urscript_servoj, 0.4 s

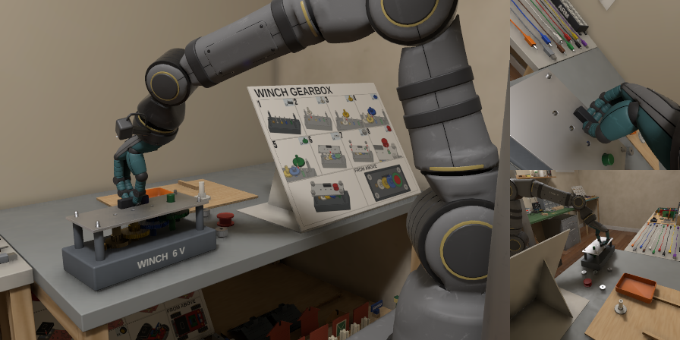R joints -39 7 -14 104 -20 36 36, 494 182 99, 0 0 -100, 100 6 0, 7, tips 13 31 103, 19 51 104, 5 51 103. Torso joints 387. Base. Camera -160 508 290, 73 -65 -20, -67 -75 -1
servoj([-0.6843, 0.1226, -0.2398, 1.8106, -0.3570, 0.6365, 0.6203])
rq_move(233)
set_thumb([0.013, 0.031, 0.103])
set_index([0.019, 0.051, 0.104])
set_middle([0.005, 0.051, 0.103])
set_torso([0.387])
set_base([0.000, 0.000, 0.0000])

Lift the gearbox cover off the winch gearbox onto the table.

servoj([-0.6793, 0.1106, -0.2359, 1.7718, -0.3383, 0.6832, 0.5924])
rq_move(255)
set_thumb([0.016, 0.051, 0.094])
set_index([0.018, 0.042, 0.101])
set_middle([0.004, 0.041, 0.099])
set_base([0.000, 0.000, 0.0001])
